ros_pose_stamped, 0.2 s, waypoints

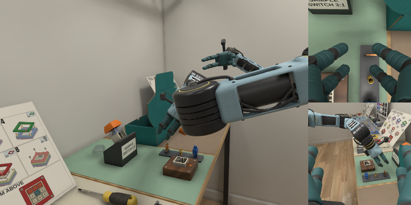R 479 -161 351, -13 98 -13, 99 12 -8, 112, tips 19 -66 131, 19 66 131, -19 66 131, -19 -66 131. L 557 142 105, 51 12 -85, 23 -97 0, 32, tips 19 25 131, 19 -24 130, -19 -23 131, -19 23 131. Base. Camera 112 744 378, 63 -75 -21, -77 -63 -5
right_pose: {position: {x: 0.4788, y: -0.1612, z: 0.3509}, orientation: {x: -0.517, y: -0.544, z: -0.416, w: 0.514}}
right_gripper: {position: 0.1117}
right_thumb: {thumb_x: 0.0186, thumb_y: -0.0659, thumb_z: 0.1311}
right_index: {index_x: 0.0186, index_y: 0.0657, index_z: 0.1312}
right_middle: {middle_x: -0.0186, middle_y: 0.0657, middle_z: 0.1312}
right_ring: {ring_x: -0.0186, ring_y: -0.0657, ring_z: 0.1312}
left_pose: {position: {x: 0.5569, y: 0.1425, z: 0.1049}, orientation: {x: -0.956, y: -0.112, z: -0.268, w: 0.033}}
left_gripper: {position: 0.0320}
left_thumb: {thumb_x: 0.0186, thumb_y: 0.0246, thumb_z: 0.1311}
left_index: {index_x: 0.0186, index_y: -0.0236, index_z: 0.1305}
left_middle: {middle_x: -0.0186, middle_y: -0.0232, middle_z: 0.1307}
left_ring: {ring_x: -0.0186, ring_y: 0.0232, ring_z: 0.1307}
base: {forward: 0.0000, left: 0.0000, turn_left: 0.000}

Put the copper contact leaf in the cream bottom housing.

right_pose: {position: {x: 0.4786, y: -0.1615, z: 0.3509}, orientation: {x: -0.516, y: -0.545, z: -0.416, w: 0.514}}
left_pose: {position: {x: 0.5842, y: 0.1230, z: 0.0933}, orientation: {x: -0.955, y: -0.111, z: -0.273, w: 0.031}}
left_gripper: {position: 0.0325}
left_thumb: {thumb_x: 0.0186, thumb_y: 0.0245, thumb_z: 0.1314}
left_index: {index_x: 0.0186, index_y: -0.0242, index_z: 0.1309}
left_middle: {middle_x: -0.0186, middle_y: -0.0242, middle_z: 0.1306}
left_ring: {ring_x: -0.0186, ring_y: 0.0242, ring_z: 0.1305}
base: {forward: -0.0001, left: 0.0000, turn_left: 0.000}
